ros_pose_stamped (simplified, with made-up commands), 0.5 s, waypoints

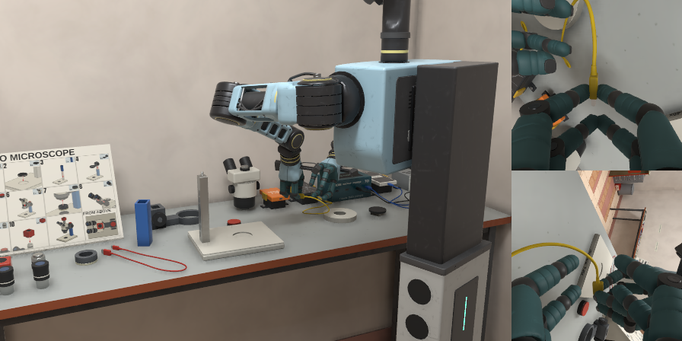R 425 -175 114, -28 86 -42, -17 38 91, 35, tips 19 -25 131, 19 25 131, -19 25 131, -19 -25 132. L 471 -106 106, 25 -33 -91, -41 81 -41, 2, tips 19 6 130, 19 -12 131, -19 -4 131, -19 6 130. Base. Camera -658 1071 607, 72 -65 -25, -67 -74 -1
right_pose: {position: {x: 0.4246, y: -0.1753, z: 0.1144}, orientation: {x: 0.152, y: -0.828, z: -0.536, w: 0.072}}
right_gripper: {position: 0.0345}
right_thumb: {thumb_x: 0.0187, thumb_y: -0.0253, thumb_z: 0.1312}
right_index: {index_x: 0.0186, index_y: 0.0254, index_z: 0.1310}
right_middle: {middle_x: -0.0186, middle_y: 0.0252, middle_z: 0.1315}
right_ring: {ring_x: -0.0186, ring_y: -0.0254, ring_z: 0.1316}
left_pose: {position: {x: 0.4709, y: -0.1056, z: 0.1065}, orientation: {x: -0.235, y: 0.948, z: -0.197, w: 0.084}}
left_gripper: {position: 0.0019}
left_thumb: {thumb_x: 0.0188, thumb_y: 0.0058, thumb_z: 0.1305}
left_index: {index_x: 0.0186, index_y: -0.0123, index_z: 0.1311}
left_middle: {middle_x: -0.0186, middle_y: -0.0041, middle_z: 0.1308}
left_ring: {ring_x: -0.0186, ring_y: 0.0061, ring_z: 0.1304}
base: {forward: 0.0000, left: 0.0000, turn_left: 0.000}

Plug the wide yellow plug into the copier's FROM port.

right_pose: {position: {x: 0.4218, y: -0.1681, z: 0.1113}, orientation: {x: 0.152, y: -0.828, z: -0.535, w: 0.072}}
right_gripper: {position: 0.0349}
right_index: {index_x: 0.0186, index_y: 0.0260, index_z: 0.1318}
right_middle: {middle_x: -0.0186, middle_y: 0.0253, middle_z: 0.1314}
right_ring: {ring_x: -0.0186, ring_y: -0.0257, ring_z: 0.1316}
left_pose: {position: {x: 0.4725, y: -0.1061, z: 0.1022}, orientation: {x: -0.218, y: 0.951, z: -0.205, w: 0.082}}
left_gripper: {position: 0.0000}
left_thumb: {thumb_x: 0.0188, thumb_y: -0.0095, thumb_z: 0.1222}
left_index: {index_x: 0.0186, index_y: 0.0126, index_z: 0.1183}
left_middle: {middle_x: -0.0186, middle_y: 0.0192, middle_z: 0.1168}
left_ring: {ring_x: -0.0186, ring_y: -0.0150, ring_z: 0.1175}
base: {forward: 0.0002, left: 0.0000, turn_left: 0.000}
